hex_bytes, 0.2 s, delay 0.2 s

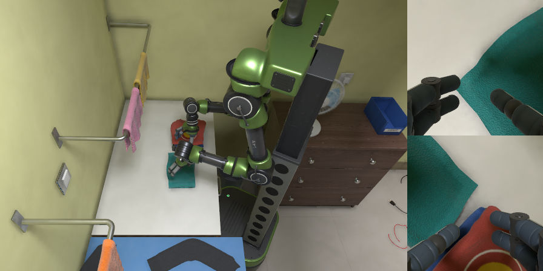R -67 1181 1050, -43 90 7, -69 -38 62, 32, tips 0 -25 146, 12 24 146, -12 24 147. L -87 1201 854, -40 92 -2, 62 28 73, 31, tips 0 24 145, 12 -24 146, -12 -24 146. Base. Camera 2075, 3 73 68, 100 -5 0

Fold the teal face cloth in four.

8637F684988E7D88EEC028008008008008008008008008008137D384C78977C6DFC00800800800800800800800800800800800800
